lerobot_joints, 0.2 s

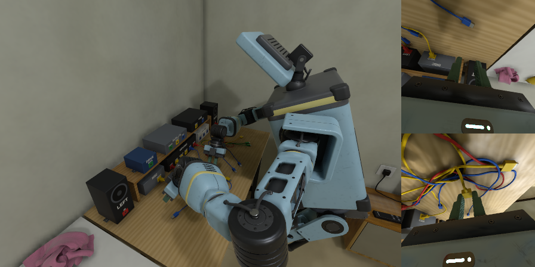R joints 82 15 -78 99 66 -67 -16, 418 91 57, -3 51 -86, -100 -6 -1, 19. L joints 111 87 -100 127 58 -58 50, 459 407 141, 50 0 -86, 0 100 0, 29. Torso joints 421. Base. Camera 105 805 706, 41 -78 -48, -89 -46 -1
{"right_j1.pos": 82.0, "right_j2.pos": 15.0, "right_j3.pos": -78.4, "right_j4.pos": 98.7, "right_j5.pos": 66.5, "right_j6.pos": -66.7, "right_j7.pos": -16.2, "right_grip.pos": 17, "left_j1.pos": 111.0, "left_j2.pos": 86.5, "left_j3.pos": -100.1, "left_j4.pos": 127.0, "left_j5.pos": 57.7, "left_j6.pos": -57.6, "left_j7.pos": 50.2, "left_grip.pos": 26, "t1.pos": 420.6, "forward.pos": 0.0, "left.pos": 0.0, "turn_left.pos": 0.0}

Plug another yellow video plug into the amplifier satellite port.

{"right_j1.pos": 79.6, "right_j2.pos": 16.5, "right_j3.pos": -76.7, "right_j4.pos": 102.0, "right_j5.pos": 53.8, "right_j6.pos": -67.6, "right_j7.pos": 5.4, "right_grip.pos": 0, "left_j1.pos": 111.0, "left_j2.pos": 86.5, "left_j3.pos": -100.1, "left_j4.pos": 127.0, "left_j5.pos": 57.7, "left_j6.pos": -57.6, "left_j7.pos": 50.3, "left_grip.pos": 26, "t1.pos": 420.6, "forward.pos": 0.0, "left.pos": 0.0, "turn_left.pos": 0.0}
